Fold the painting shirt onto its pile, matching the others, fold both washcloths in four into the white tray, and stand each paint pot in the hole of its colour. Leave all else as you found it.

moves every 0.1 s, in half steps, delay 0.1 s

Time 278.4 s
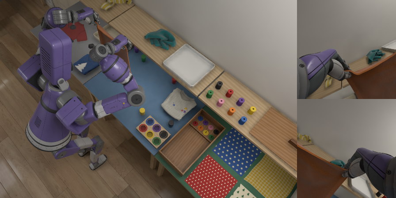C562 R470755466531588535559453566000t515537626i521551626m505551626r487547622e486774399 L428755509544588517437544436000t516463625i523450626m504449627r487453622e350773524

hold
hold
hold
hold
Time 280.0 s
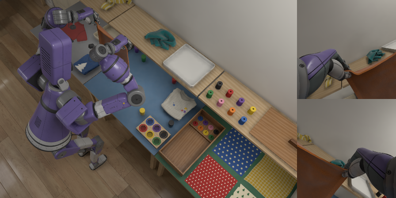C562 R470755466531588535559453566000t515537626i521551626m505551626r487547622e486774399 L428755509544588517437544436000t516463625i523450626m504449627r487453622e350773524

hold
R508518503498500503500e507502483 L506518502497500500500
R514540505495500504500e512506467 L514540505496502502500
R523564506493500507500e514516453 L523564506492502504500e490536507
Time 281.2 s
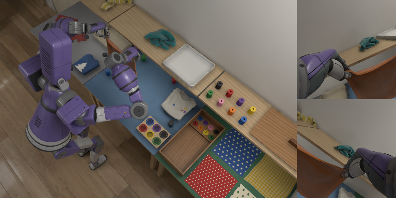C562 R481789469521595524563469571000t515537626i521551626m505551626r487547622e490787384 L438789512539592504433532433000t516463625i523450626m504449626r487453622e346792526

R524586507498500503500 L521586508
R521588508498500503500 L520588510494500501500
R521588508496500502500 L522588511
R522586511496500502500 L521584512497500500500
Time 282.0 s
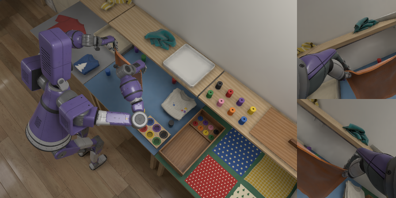C562 R490824473517597519564474572000t515537626i521551626m505551626r487547622e489805376 L447824516538592498431527432000t516463625i523450626m504449626r487453622e343810523

R515550513 L515550513
R507528507 L508528506
hold
R500500500
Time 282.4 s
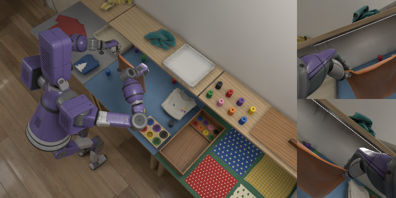C562 R493835476517597520564474572000t515537626i521551626m505551626r487547622e487810376 L451835519538592498431527432000t516463625i523450626m504449626r487453622e343815522

hold
R500500500
hold
hold
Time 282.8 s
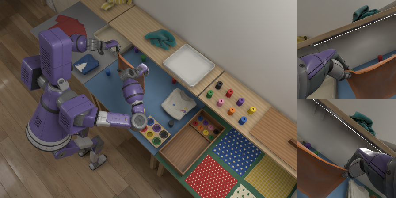C562 R493835476517597520564474572000t515537626i521551626m505551626r487547622e487810376 L451835519538592498431527432000t516463625i523450626m504449626r487453622e343815522

hold
hold
hold
hold
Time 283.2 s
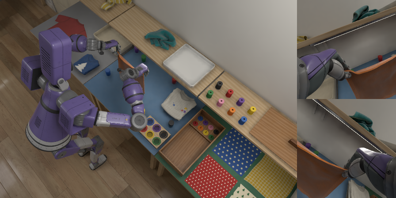C562 R493835476517597520564474572000t515537626i521551626m505551626r487547622e487810376 L451835519538592498432527432000t516463625i523450626m504449626r487453622e343815522

hold
hold
hold
hold
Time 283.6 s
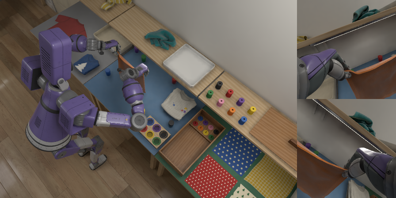C562 R493835476517597520564474572000t515537626i521551626m505551626r487547622e487810376 L450835519538592498432527432000t516463625i523450626m504449626r487453622e343815522

hold
hold
hold
hold
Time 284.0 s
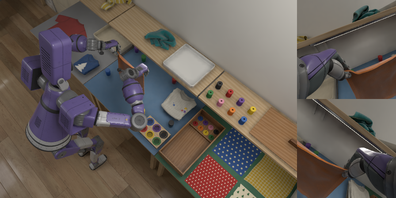C562 R493835476517597520564474572000t515537626i521551626m505551626r487547622e487810376 L450835519538592498432527432000t516463625i523450626m504449626r487453622e343815522

hold
hold
hold
hold
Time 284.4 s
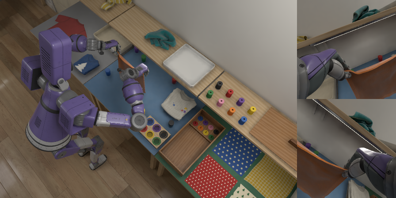C562 R493835476517597520564474572000t515537626i521551626m505551626r487547622e487810376 L451835519538592498432527432000t516463625i523450626m504449626r487453622e343815522

hold
hold
hold
hold
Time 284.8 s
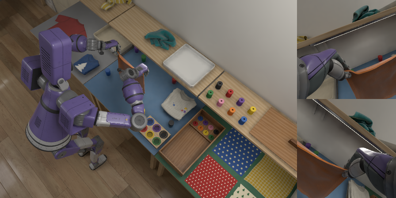C562 R493835476517597520564474572000t515537626i521551626m505551626r487547622e487810376 L451835519538592498432527432000t516463625i523450626m504449626r487453622e343815522

hold
hold
hold
hold
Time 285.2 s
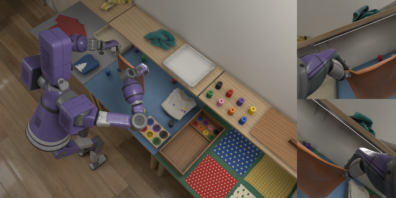C562 R493835476517597520564474572000t515537626i521551626m505551626r487547622e487810376 L451835519538592498432527432000t516463625i523450626m504449626r487453622e343815522

hold
hold
R495512497 L495512497
R490524490 L490526493
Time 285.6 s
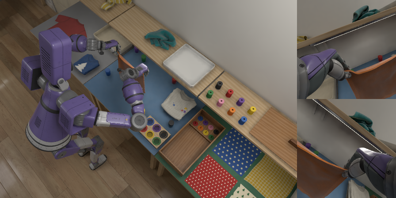C562 R493835476517597520564474572000t515537626i521551626m505551626r487547622e487810376 L450835519538592498432527432000t516463625i523450626m504449626r487453622e343815522

R484538484 L483540486
R478546479 L478544479
R473548476499500502500 L474546474499500502500
R473544473498500503500 L473544473498500503500
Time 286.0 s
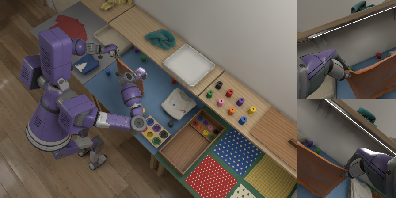C562 R489844472517597520564474572000t515537626i521551626m505551626r487547622e486814373 L447843516538592498431527432000t516463625i523450626m504449626r487453622e340819520

R472540470496500502500 L470542469e475508494
R469540468496500502500 L469540468498502503500e473506493
R466542468496500502500 L468540470497502505500
R469540468497500505500 L469540471495502504500
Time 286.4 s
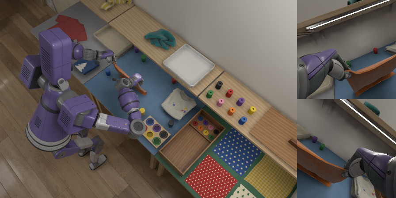C562 R483852466516597518565476573000t515537626i521551626m505551626r487547622e485817368 L441852510536593496430525433000t516463625i523450626m504449626r487453622e334821519

R470542469495500507500 L469542471495502504500
R469540471494500505500 L470540469495502507500
R469542471494500505500 L470542469495502507500
R471542472494500505500e495508487 L471542472495502507500
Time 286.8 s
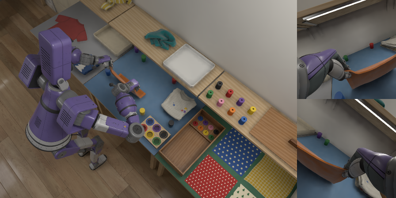C562 R476860460512598514565481573000t515537626i521551626m505551626r487547622e483820364 L434860503533594493429520433000t516463625i523450626m504449626r487453622e329824517

R474544471493500507500 L471544472494502508500
R473546473490500507500 L473546473491504509500
R476548475489500509500 L477548477490504510500
R481552482487500511500 L481552482489504512500e497502498
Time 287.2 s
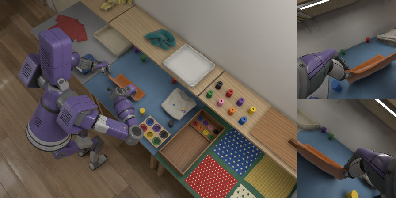C562 R471870454507599509566489574000t515537626i521551626m505551626r487547622e481822361 L428869497528595488427513433000t516463625i523450626m504449626r487453622e326826515

R493554495485500514500 L495554494488506516500
R507556510481500516500 L509556509488506521500
R519552521481500516500 L520552520489506522500
R526546526484500516500 L527546524490506520500
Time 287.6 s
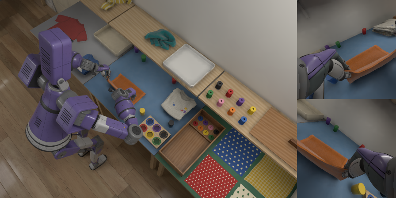C562 R470881453497600498567504574000t515537626i521550626m505551626r487547622e480825364 L427881497515597479424498436000t516463625i523450626m504449626r487453622e328827514

R532538530486500512500e505502541 L532538530491504516500
R536534536489500509500e504502542 L536532536494504513500
R541532539490500507500e502504546 L540532541495502511500
R540530541493500507500e497506545 L541530539495502511500
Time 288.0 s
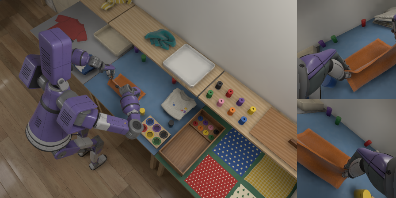C562 R476889459489599488566516574000t515537626i521550626m505551626r487547622e481826372 L434889503504596474422486439000t516462625i523450626m504449626r487453622e337829515

R539530538494500505500e497506545 L539530538497502510500
R536530536495500504500 L536528536499502509500
R531526529495500504500 L531526529500502507500
R523518523498500503500 L525518523499500504500
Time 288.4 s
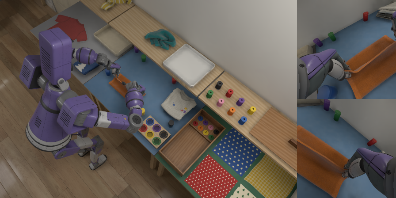C562 R484895467485597483565523573000t515537626i521550626m505551626r487547622e480828382 L441895510496596471423479440000t516462625i523450626m504449626r487453622e348830515

R512510514 L513510512
L504504505
hold
R500500500
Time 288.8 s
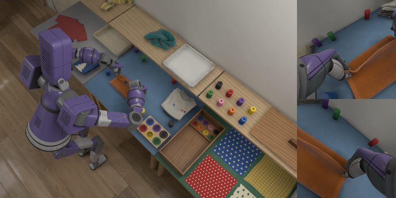C562 R486897469484597482565524572000t515537626i521550626m505551626r487547622e480829385 L444897512495596471423478440000t516462625i523450626m504449626r487453622e353830514

hold
hold
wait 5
R493486493501500498500 L492488494502500497500
R484472484503500495500 L483474486503500492500
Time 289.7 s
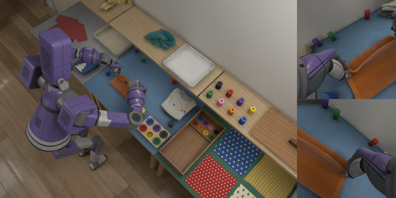C562 R486897469484597483565524572000t515537626i521550626m505551626r487547622e480829385 L444897512495596471423478440000t516462625i523450626m504449626r487453622e353830514

R477456477509500491500 L476458478504498488500
R476448475511500491500 L475448477503496485500
R482444480511500491500 L481442482503496485500e457480511
R491442489510500493500 L488440489505498486500
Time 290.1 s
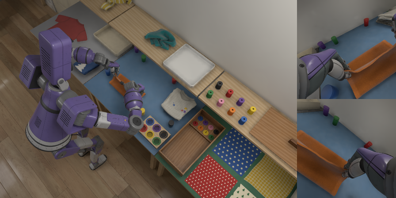C562 R482888465490599489566515574000t515537626i521550626m505551626r487547622e481827379 L439888508504596474422487438000t516462625i523450626m504449626r487453622e345829516

R498438499509500491500e512476484 L498438499506498487500
R504436505509500491500e511474491 L504438505506496487500
R507438507509500491500e511476495 L509438509505496489500
R510438510510500493500 L509436511505496489500
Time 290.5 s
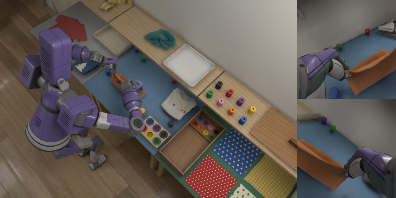C562 R482875465496600496566506574000t515537626i521551626m505551626r487547622e483822374 L439875508514597478423497436000t516462625i523450626m504449626r487453622e339825518

R512436511511500491500 L511436513505498489500
R514436515510500490500 L512436514505498489500
R517438517509500491500 L516438516507496490500
R520438520507498493500 L520438520509496491500
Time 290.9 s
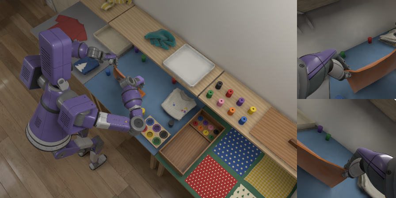C562 R485860468503600504567495574000t515537626i521551626m505551626r487547622e485818374 L442860512523596483425506434000t516462625i523450626m504449626r487453622e339821520

R522440521507500493500 L522438521507498493500
R522440521507500493500 L522440521506498492500e515476510
R514442515506500495500 L514444515506498492500
R504448505505500496500e507476500 L504448505505498493500
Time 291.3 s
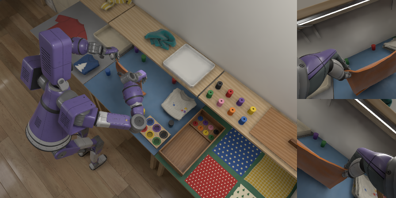C562 R489848472508599509566489574000t515537626i521551626m505551626r487547622e486814376 L447848516528595488427514433000t516462625i523450626m504449626r487453622e341816521

R483466486 L484466484500498500500
R467482467498500503500 L467482467497500505500
R456504454493500507500 L457504457494502508500
R455512456490500507500 L455514456493504507500
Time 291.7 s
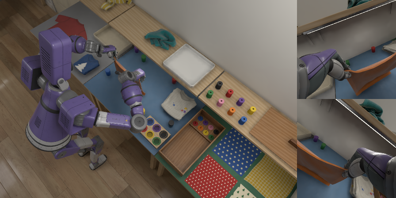C562 R485843468507599509566489574000t515537626i521551626m505551626r487547622e487811374 L443843512527595488427512433000t516462625i523450626m504449626r487453622e340814522

R457524460490500507500 L459524458491504509500
R462532463490500507500 L462530463491504509500
R467542467490500510500 L467542467493504510500
R470548469490500510500e496510485 L470548469493504510500
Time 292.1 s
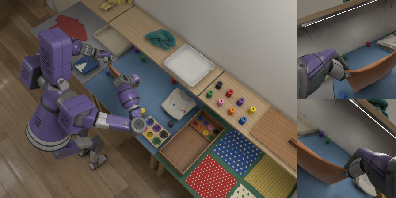C562 R476849460502600502566497575000t515537626i521551626m505551626r487547622e486813370 L434849503521596482425505435000t516462625i523450626m504449626r487453622e334815521

R473554473491500509500e495510487 L473554473493504510500
R474554474491500506500 L474554474491504509500
R476554478493500507500 L477554477493502507500
R477558477493500507500 L477558477494502508500e487512494
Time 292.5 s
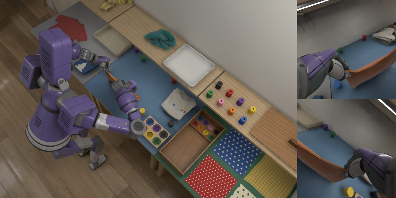C562 R471859454496600496567506574000t515537626i521551626m505551626r487547622e485815368 L428859497515596477423497437000t516462625i523450626m504449626r487453622e331818519

R481558479493500507500 L480558480494502508500
R481556482494500505500 L481556482495502507500
R485548487495500504500 L485548487497502505500
R488538489496500502500 L488538489497502505500
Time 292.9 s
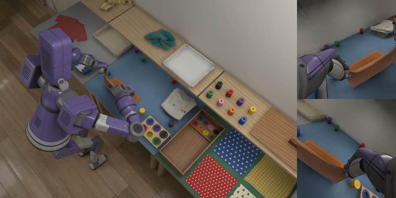C562 R466871450492599491566512574000t515537626i521550626m505551626r487547622e483820365 L424871493510596473422490438000t516462625i523450626m504449626r487453622e329821518

R495520494 L495520494
R498508499499500502500
L500500500
hold
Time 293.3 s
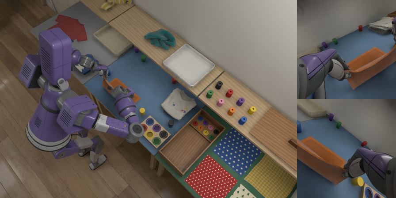C562 R465875449490599490566514574000t515537626i521550626m505551626r487547622e482822365 L423875492508596472422488438000t516462625i523450626m504449626r487453622e328823517

R500498500
hold
hold
R500498500
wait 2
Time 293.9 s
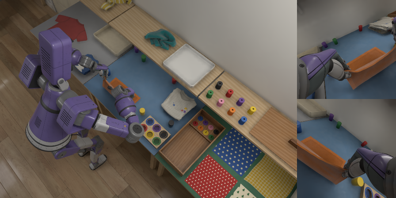C562 R465875449490599490566514574000t515537626i521550626m505551626r487547622e482822365 L423875492508596472422488438000t516462625i523450626m504449626r487453622e328823517

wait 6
R500512503 L502512504
R503524507499500502500 L504524508497500500500
R508536513496500502500 L508536513496502502500
R513542516495500504500 L513542516497502505500
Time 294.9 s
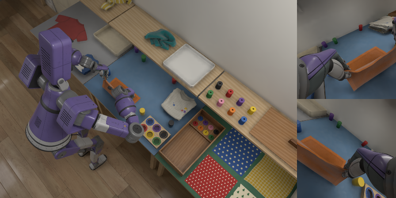C562 R465877449490599490566514574000t515537626i521550626m505551626r487547622e482823365 L423877493508595471422488438000t516462625i523450626m504449626r487453622e328824516

R518544520495500504500 L518544520498502506500
R521540522497500505500e499506522 L521538522498502506500
R526538526497500505500 L526536526498502506500
R531534529495500504500 L531534529498502506500
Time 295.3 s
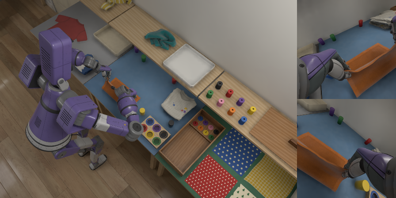C562 R468885453487598486565519573000t515537626i521550626m505551626r487547622e481825369 L426885496504595469422483440000t516462625i523450626m504449626r487453622e332827516

R531534529495500504500 L531536529500500507500
R529534528495500504500 L529534528501500508500
R527536527497500505500 L529534525500502510500e544506500
R526536526497500505500 L529534525500502510500e544504500
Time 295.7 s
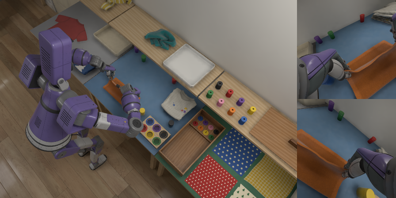C562 R474892459484597482565524572000t515537626i521550626m505551626r487547622e481827376 L432893502498595468422479441000t516462625i523450626m504449626r487453622e340829515

R522528521496500502500 L524530522501500508500
R516522516497500500500 L516522516
R509510509 L507510510500500503500
R503504502 L502504504
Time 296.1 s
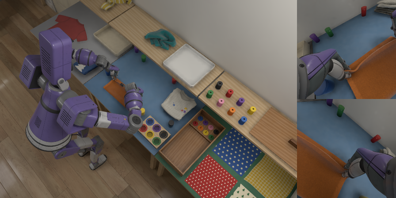C562 R479898463482596480564527572000t515537626i521550626m505551626r487547622e479829381 L437899507493595469423474441000t516462625i523450626m504449626r487453622e348830515

R502500501500500500500
R500500500
hold
hold
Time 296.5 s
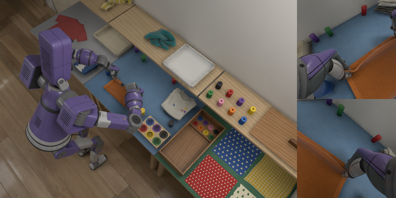C562 R479899464482596480564527572000t515537626i521550626m505551626r487547622e479829382 L437899507492595469423474442000t516462625i523450626m504449626r487453622e348830515

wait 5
R504506505 L500502500
R505510511 L500506500
R503508510
hold
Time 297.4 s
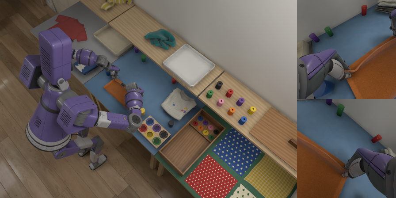C562 R480900465482596480564528572000t515537626i521550626m505551626r487547622e479830383 L437900507492595469423474441000t516462625i523450626m504449626r487453622e348831514

hold
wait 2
R502500501t502520493i499490496m500496497r500502500 L502500501t500483494i497510496m500505497r500498500
R503500502t501508496i500500499m499504499r500508500 L503500502t500494497i499498500m500496499r500493500
R505500503t501495498i500512500m499511500r499515500 L505500503t499506499i499490500m500487499r499483500
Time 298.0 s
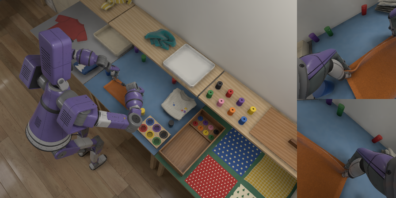C562 R480900465482596480564527572000t515537626i521550626m505551626r487547622e479830383 L437900507492595469423474441000t516462625i523450626m504449626r487453622e348831514

R505500503t501491499m500511500r500517500 Lt500511499i499485499m501488499r500486500
R502496504t501489499i499517499m500512500 L502496504t500513500i499486499m500487500r501491499
R502490504t500492500i500511499r501507500 L502490504t500508500m500494500r501493500
R502488504t500497500i500505500 L504488505t500502500i500497500
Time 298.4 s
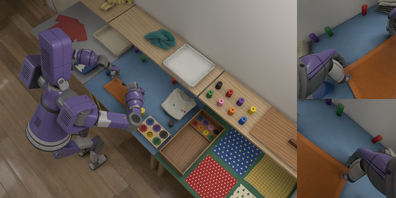C562 R481900466481596480564528572017t515530625i521562626m504562626r487564622e479830384 L438900508492595468423474442019t515471624i521437625m504437625r487438621e349831514

R503488502r500501500 L505488503
R503488502t500501500 L503488502
R503490502i500499500 L503488502
R503494502
